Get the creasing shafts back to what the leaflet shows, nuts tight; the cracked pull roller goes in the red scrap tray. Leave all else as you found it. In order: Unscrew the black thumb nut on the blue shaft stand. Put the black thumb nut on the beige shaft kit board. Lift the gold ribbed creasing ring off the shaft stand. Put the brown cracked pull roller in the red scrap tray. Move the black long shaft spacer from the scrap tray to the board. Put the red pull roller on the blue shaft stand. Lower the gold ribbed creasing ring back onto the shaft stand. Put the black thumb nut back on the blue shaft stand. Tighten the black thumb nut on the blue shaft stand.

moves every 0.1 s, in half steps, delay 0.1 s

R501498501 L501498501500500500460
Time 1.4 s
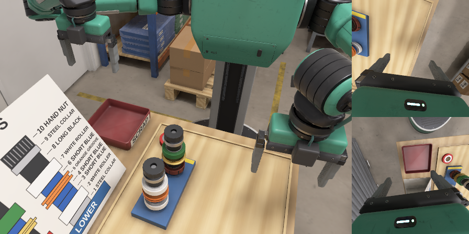C543 R452600403501600501596500473110e402585470 L554610329500600500596500473110e634595361

L501498504500506500460e503492500
L501496507500514500460e508480500
L494490511500532500478e507458499
L478486515500552500500e500438500
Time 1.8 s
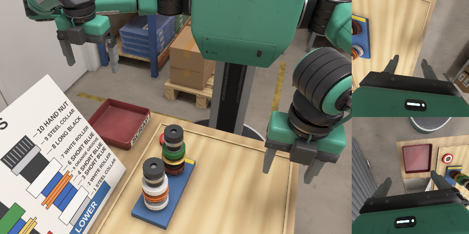C543 R452600403501600501596500473110e402585470 L554610330500600500592500461060e635590361

L467482517500568500500e493428501
R503498503 L460482519501580501500e484416504
L458484520501584501500e477428505
L457480519500584503500e466454502
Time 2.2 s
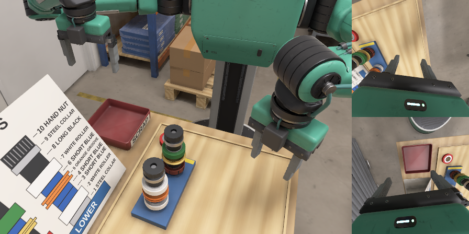C543 R452600403501600501596500473110e402585470 L545607333500600500556500417060e632573361

L453482520499586501500e455480499
L450484523500586500500e448496497
L447484525500586500500e442498497
L448484524499584501500e450496500
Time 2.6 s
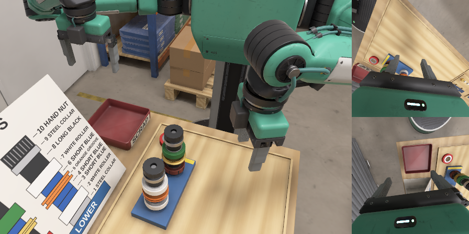C543 R452600403501600501596500473110e402585470 L534603338500600500495500400060e622570361

L448484527499586501500e446496501
L448486527500586500500e452476507
L451488527500586500500e453472509
L453490526501584501500e455488507
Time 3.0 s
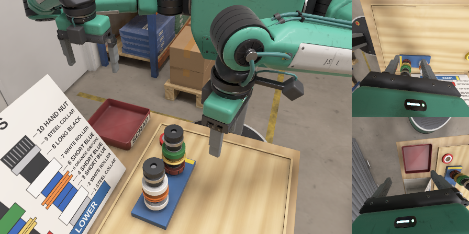C543 R452600403501600501596500473110e402585470 L522600343500600500436500424060e612565362

L455494526501586501500
R503498500 L458494526499586501500
L462496527499586501500
L465496527500584500500e463502507
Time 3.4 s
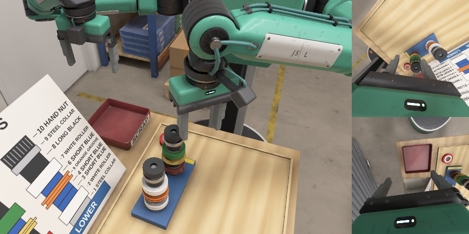C543 R452600403501600501596500473110e402585470 L512600349500600500402500478060e602566363

L468500525500584500500e466502508
L471502522499586501500e469508505
L475504521501586501500e474510505
L480506519501584501500
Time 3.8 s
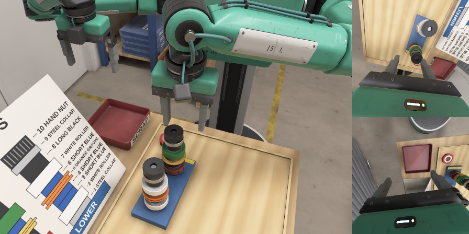C543 R452600403501600501596500473110e402585470 L505600354500600500409500542060e596567364

L484508518500580500500
L485508517499574501500
L488510514499560501500
L494510505500538500500
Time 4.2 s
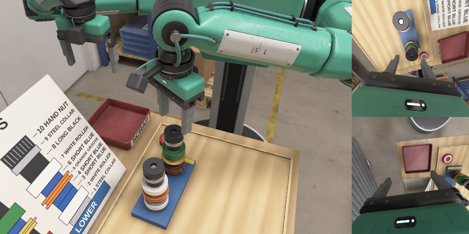C543 R452600403501600501596500473110e402585470 L501603357500600500444500583060e592570365

L497508503500520500500
hold
L503498503
hold
hold
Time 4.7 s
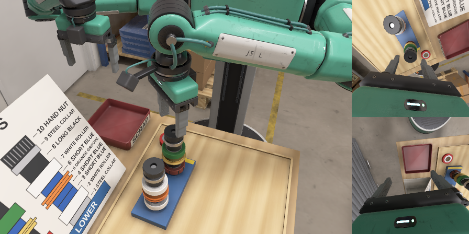C543 R452600403501600501596500473110e402585470 L501604357500600500451500587060e591571365

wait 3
L506496503
hold
hold
L503500503
L504508502501502501500
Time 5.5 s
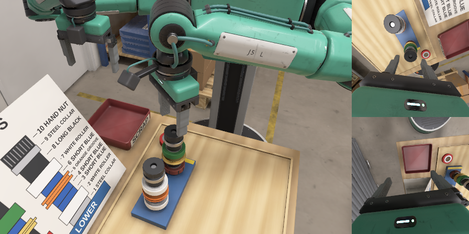C543 R452600403501600501596500473110e402585470 L501604357500600500451500587060e592571365

L506518503501504501500e503508497
L507528504500506500500
L506532503
L504530502
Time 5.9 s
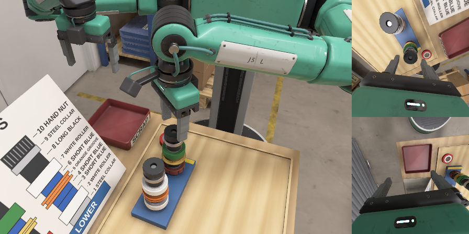C543 R452600403501600501596500473110e402585470 L502609357500600500454500589060e593573364

L503522503
L503512503
hold
hold
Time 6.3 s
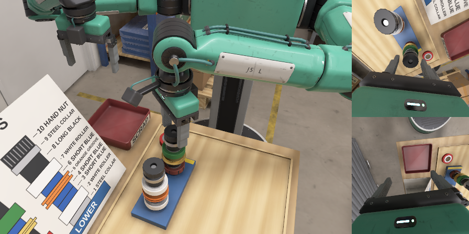C543 R452600403501600501596500473110e402585470 L502613357500600500454500589060e594575364

L501498501500500500469
hold
hold
hold
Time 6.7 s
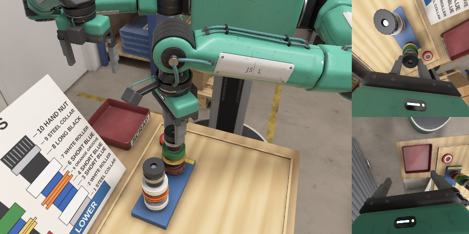C543 R452600403501600501596500473110e402585470 L501613357500600500454500589040e593575364

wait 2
L504498502500460500500
L504498502500416500500e500498500
L504498502500396500500
L504498502500388500500e499492501
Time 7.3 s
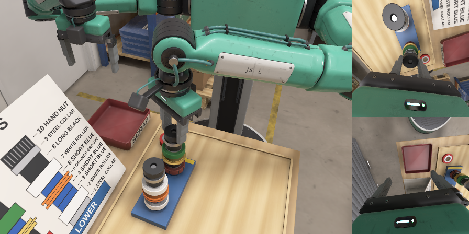C543 R451600403501600501596500473110e402584470 L501613358500600500423500564040e594575363

L504498502500388500500
L504498502500390500500
L506498500500388500500e499492501
L506498500500388500500
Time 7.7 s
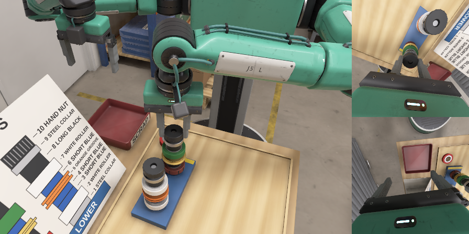C543 R451600403501600501596500473110e402585470 L501613358499600500401499486040e594573364

L506498500500390500500
L506498500501390499500e499494501
L507498502501390499500
L507498502501390499500
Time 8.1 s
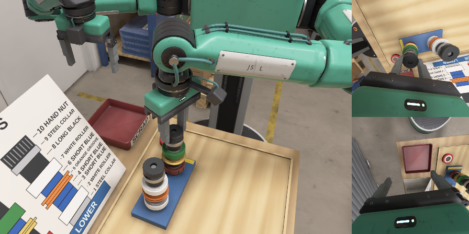C543 R451600403501600501596500473110e402585470 L501613357499600500444499417040e595572364

L507498502501388499500e497490503
L507498502501390499500
L508498503501388499500
L508498503501390499500e499494501
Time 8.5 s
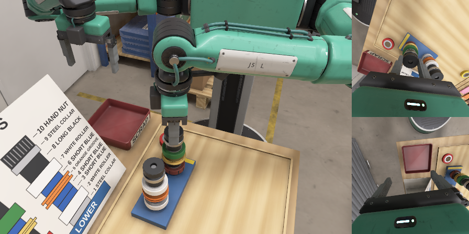C543 R451600403501600501596500473110e402585470 L501613357499600499524500403040e595570364

L508498503501388499500e497488503
L507498504503388500500e497488503
L507498504503388500500e497490503
L507498504503388500500e497492503
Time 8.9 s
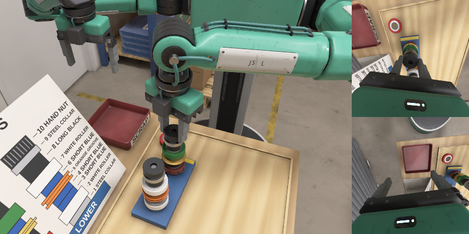C543 R451600403501600501596500473110e402585470 L501613357499600499588500453040e595566365

L507498504503388500500e497492503
L507498504503390500500e499494501
L507498504501388499500e497490503
L504498504501390499500e496488504
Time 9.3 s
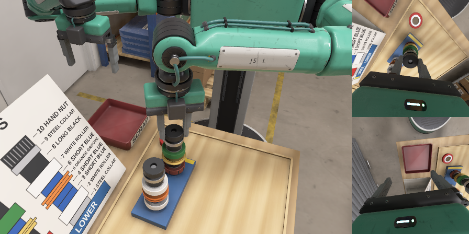C543 R451600403501600501596500473110e402585470 L501612357499600500594501534040e595564365

L504498504501394499500
L504498504501404499500
L504498504500442500500
L504498504500480500500
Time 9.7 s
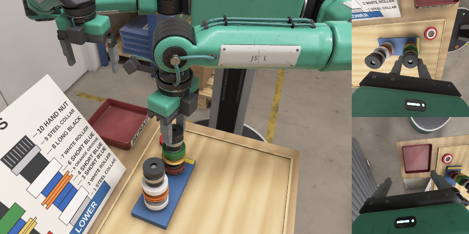C543 R452600403501600501596500473110e402585470 L501612357499600500547501588040e595562366

hold
hold
L504498504501542499514e493504501
L504498504501586499513
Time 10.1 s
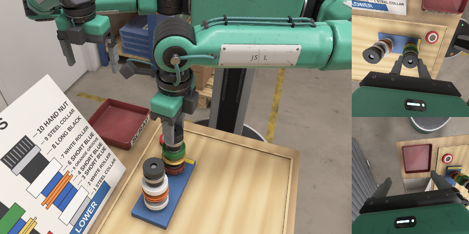C543 R452600403501600501596500473110e402585470 L501612357499600500546501589040e595562366

L503498503501606501500
L503498500501610501500e497516497
L503498500499610501500
L501498501499610501500
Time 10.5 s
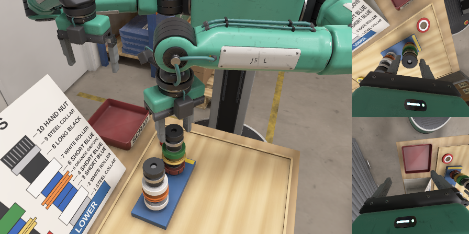C543 R452600403501600501596500473110e402585470 L502612357499600500596500530053e595565365

L503500503500612500500e493514498
L504498502500610500500
L503498503500610500500
L501498501499610501500e493514498
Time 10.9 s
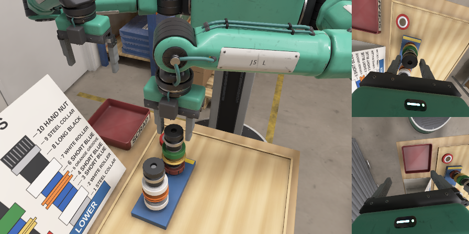C543 R452600403501600501596500473110e402585470 L502612357500600500586501449053e595568364

L501498501499610501500
L504498502500610500500e494508500
L504498502500610500500
L501498501499612501500
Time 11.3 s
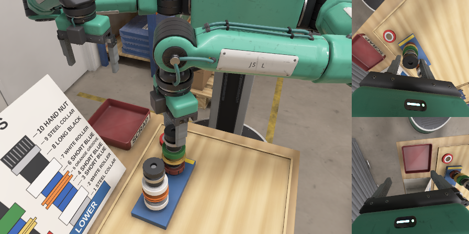C543 R452600403501600501596500473110e402585470 L502612357500600500520501402053e595570364

L501498501499612501500e494508500
L503500503500612500500
L503498503500610500500
L501498501500610500500e494512500
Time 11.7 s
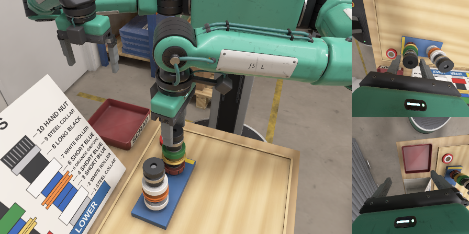C543 R452600403501600501596500473110e402585470 L502613358500600500440500420053e594572364

L503498500499612501500
L504498502499610501500e497504500
L503498503500612500500
L501498501500610500500
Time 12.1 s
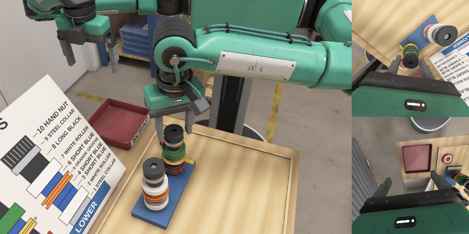C543 R452600403501600501596500473110e402585470 L502612357500600500400500491053e594573364

L501500501501610501500e497508500
L504498502500610503500
L504496502499606501500
L504498502499594501500
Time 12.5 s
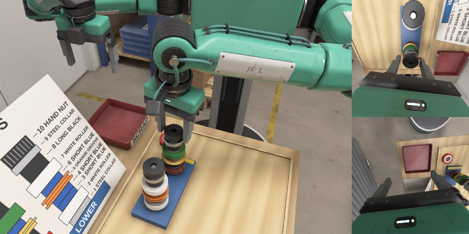C543 R452600403501600501596500473110e402585470 L502612357499600500426499567053e594575363

L501498501500558500500e496500501
L501498501500514500477
L501498501500460500500
L504498502500418500500
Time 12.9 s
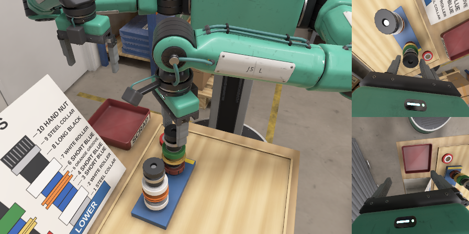C543 R452600403501600501596500473110e402585470 L501612357500600500449500586041e594575364

L504498502500398500500e499492501
L504498502500390500500
L504498502500388500500
L504498502500390500500
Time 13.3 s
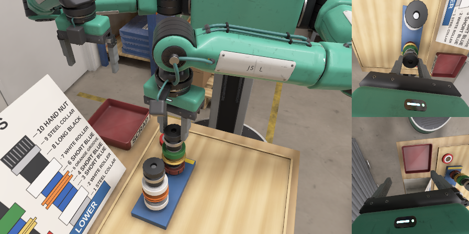C543 R451600403501600501596500473110e402585470 L501612358499600500403499526040e594574364

L506498500501390499500e499494501
L506498500501388499500
L506498500501388499500
L506498500500388497500e497492503
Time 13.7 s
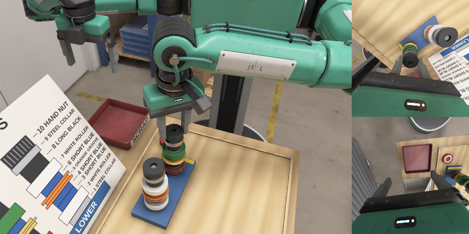C543 R451600403501600501596500473110e402585470 L501612358499600500416499446040e594573364

L507498502500388497500
L507498502501388499500e497488503
L507498502501390499500
L507498502501388499500
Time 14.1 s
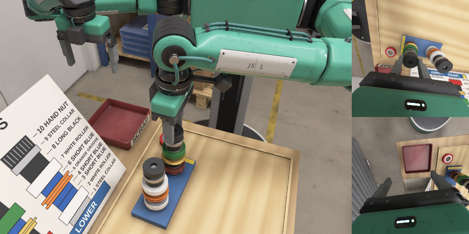C543 R451600403501600501596500473110e402585470 L501612357499600500484499401040e595570364

L507498502501390499500e496494501
L508498503501390499500
L508498503501390499500e497490503
L507498504503388500500e497488503
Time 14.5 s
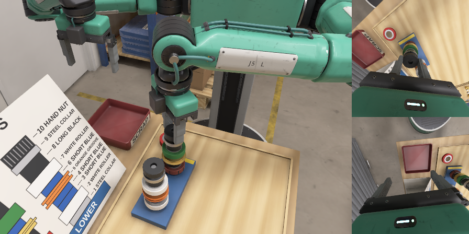C543 R451600403501600501596500473110e402585470 L501612357499600499562500422040e595568364

L507498504503388500500e497490503
L507498504503388500500e497490503
L506498503503390500500e497492503
L506498503503388500500
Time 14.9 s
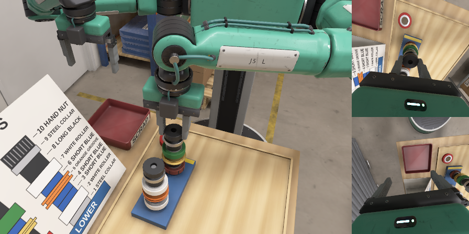C543 R451600403501600501596500473110e402585470 L501612357499600500600501494040e595565365

L506498503501388499500
L506498503501390499500e498486504
L506498503501392499500
L506498503501404499500
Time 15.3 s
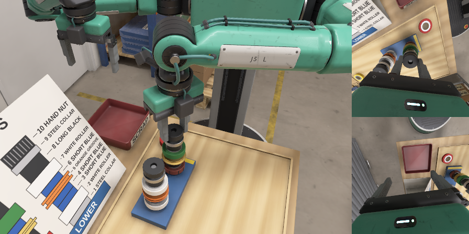C543 R452600403501600501596500473110e402585470 L501612357499600500571501570040e595562366

L506498503501440499500
hold
hold
hold
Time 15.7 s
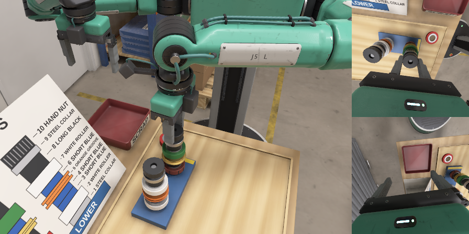C543 R452600403501600501596500473110e402585470 L501612357499600500542501591040e595561366

L504498504501544499515e494508500
L504498504501586499513
L503498503501606501500e494516497
L503500500501610501500
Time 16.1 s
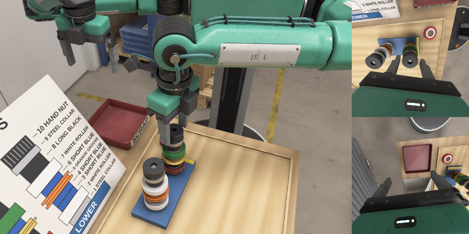C543 R452600403501600501596500473110e402585470 L502612358500600500575500567053e595563365

L503498500500610500500
L503498503500612500500e493514498
L503498503500612500500
L504498502499612501500
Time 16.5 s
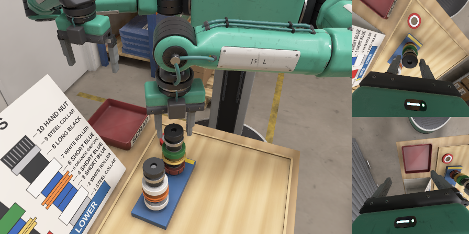C543 R452600403501600501596500473110e402585470 L502612357499600501599501489053e595566365

L501500501499610501500e496514498
L501498501500610500500
L501498501500610500500
L504500502500610500500e496512498
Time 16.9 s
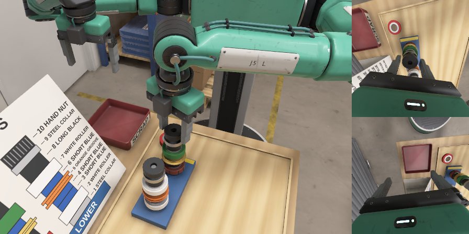C543 R452600403501600501596500473110e402585470 L502612357500600500559501419053e594570364

L504498502499612501500
L503498503499612501500e497506500
L501498501500610500500
L501498501500610500500
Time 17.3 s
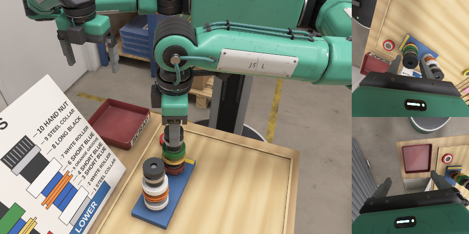C543 R452600403501600501596500473110e402585470 L502612358499600500478500402053e594571364

L503500503500610500500e497510500
L504498502499612501500
L503496500499610501500
L501498501500610500500e493506501
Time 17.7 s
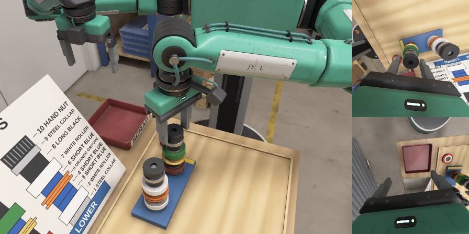C543 R452600403501600501596500473110e402585470 L502612357500600500413500450053e594573364

L503498503500610500500
L503498503500612503500
L504498502500612503500e496510498
L503498500500610500500
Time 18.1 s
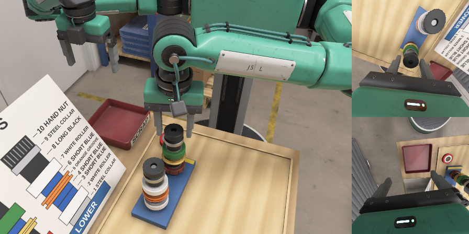C543 R452600403501600501596500473110e402585470 L502612358499600501405499531053e594575363

L501498501500608500500e496504501
L501500501499596501500
L504498502499558501500
L504498502500514500477
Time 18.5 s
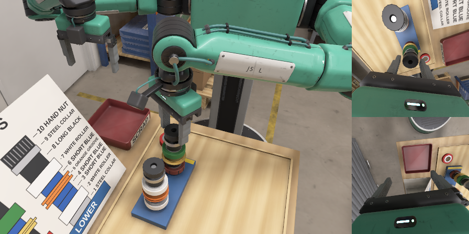C543 R452600403501600501596500473110e402585470 L502612357500600500451500587053e594575363

L501498501500460500500
L501498501500418500500e499496501
L503498500500396500500
L503498500500388500500e499492501
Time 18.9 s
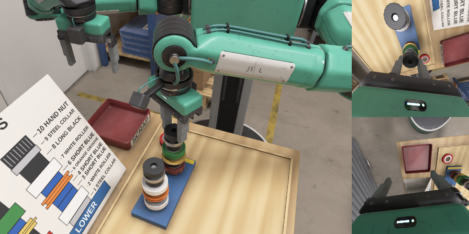C543 R452600403501600501596500473110e402585470 L502612358499600500423499563040e594575364

L503498500500388500500
L504498499500388500500
L504498499500388500500e499492501
L504498499501388499500
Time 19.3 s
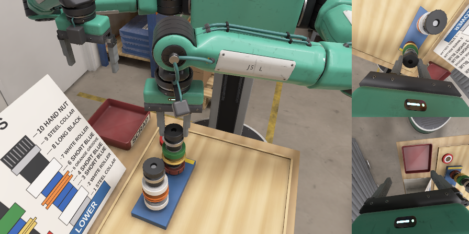C543 R451600403501600501596500473110e402585470 L501612358499600500401499486040e594573364

L506498500501386499500
L507498499501386499500e499494501
L507498499501386499500
L508498500501388499500e499492501
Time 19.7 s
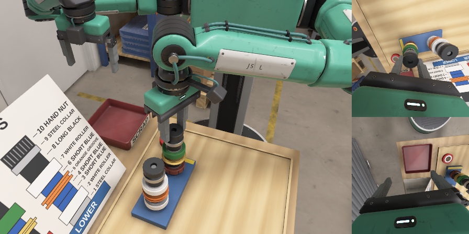C543 R451600403501600501596500473110e402585470 L501612358499600500445499416040e594572364

L508498500501388499500
L507498502501386499500e497490503
L508498503501386499500
L508498503503388500500
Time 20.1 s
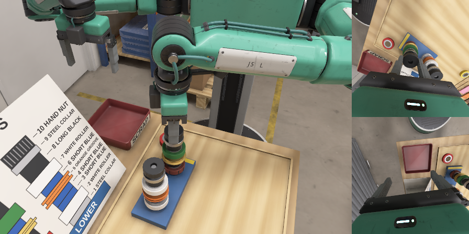C543 R451600403501600501596500473110e402585470 L501612357499600499526499403040e594569364

L508498503503390500500e499494501
L507498504503388500500e500488503
L507498504503388500500e500490503
L507498504503386500500e500490503
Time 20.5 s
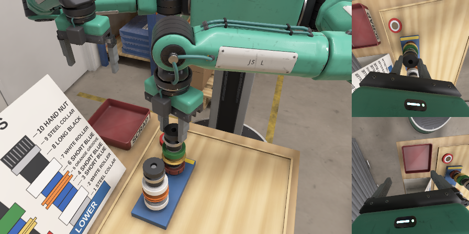C543 R451600403501600501596500473110e402585470 L501612357500600499589500454040e595566365

L507498504503388500500
L505498506501388501500
L505498506501388501500e501494501
L505498506501390501500e500488503
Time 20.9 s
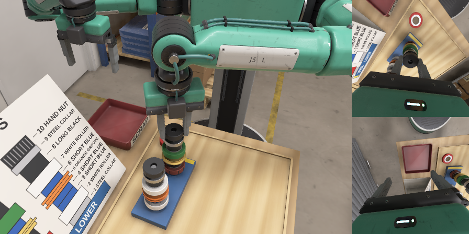C543 R452600403501600501596500473110e402585470 L501612357500600499593500536040e595564365

L504498504501392501500e498486504
L504498504501402501500
L504498504501440501500
hold
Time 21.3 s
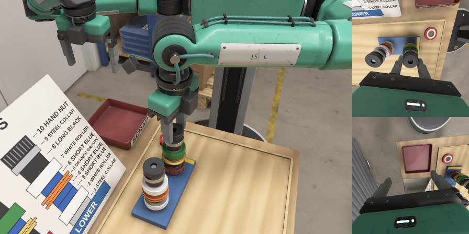C543 R452600403501600501596500473110e402585470 L502612357500600500545500589040e595561366

hold
hold
L503498503501542501514
L503498503501586501500e497512497
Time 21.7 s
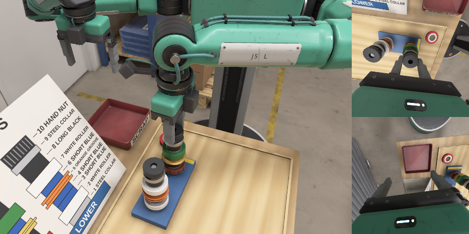C543 R452600403501600501596500473110e402585470 L502612357500600500545500589040e595562366

L503498503501606501500
L503498503500610500500
L501500501499610501500
L501500501501612501500e496514498
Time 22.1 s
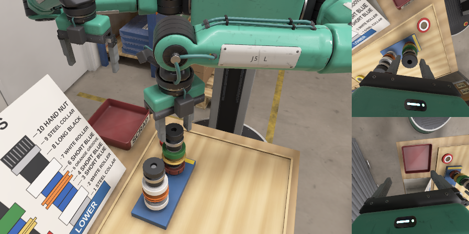C543 R452600403501600501596500473110e402585470 L502612357500600500595500531054e595566365

L504498502500612500500
L503496503499612501500
L501498501499610501500e493512498
L503498500500610500500
